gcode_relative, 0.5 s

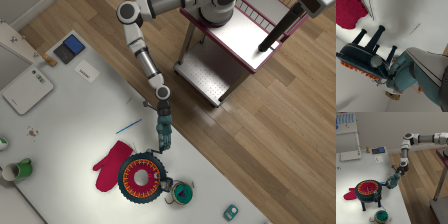R 943 180 151, 66 62 43, 24 37 -90, 14, tips 15 33 124, 21 62 125, 4 63 125, -12 58 122. Camera 937 217 1047, -13 -13 -98, -70 71 0

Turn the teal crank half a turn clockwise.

G91 G1 X-3.4 Y-1.8 Z-0.6 A0.0 B0.0 C0.0 S20.3
M100 (thumb) -0.9 -12.9 3.1
M100 (index) 0.5 10.1 1.9
M100 (middle) -0.6 8.0 1.9
M100 (ring) 0.0 4.0 0.0
